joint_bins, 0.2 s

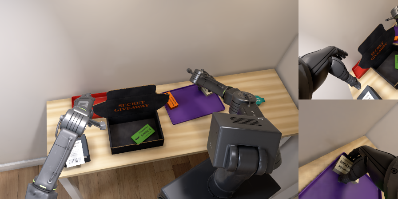R joints 50 39 -66 45 27 -72 113, 565 -503 826, 9 -5 -99, -5 -100 5, 61, tips 12 2 105, 18 76 105, 3 76 105, -10 76 102, -23 78 91. L joints 65 55 -51 118 66 -67 25, 532 153 1164, 18 -11 -98, -82 53 -21, 81, tips 13 10 103, 18 -89 104, 3 -90 105, -11 -90 102, -24 -88 86. Torso joints 813. Base. Camera -7 291 2054, 45 -33 -83, -54 -84 4

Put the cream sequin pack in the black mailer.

128 128 128 128 128 128 128 161 128 133 128 128 123 128 128 122 128 128 122 128 128 122 129 128 128 128 128 128 128 128 255 128 128 128 128 128 128 128 128 128 128 128 128 128 128 128 128 128 128 128
